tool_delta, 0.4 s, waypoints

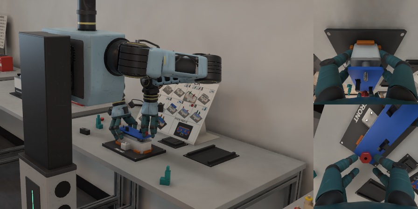R -12 504 1517, 0 100 0, 17 0 99, 33, tips 18 -25 131, 19 25 131, -19 25 131, -19 -24 131. L -119 554 1619, 23 94 -25, 74 0 67, 52, tips 18 34 130, 19 -34 131, -19 -34 131, -19 34 131. Base. Camera 1422, 1 25 97, 100 -4 0

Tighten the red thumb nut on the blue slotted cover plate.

R503511499500500427501i500500500m500500500r500501500 L500500499499500500485t500481496i499531490m499531490r499471492 B500500500
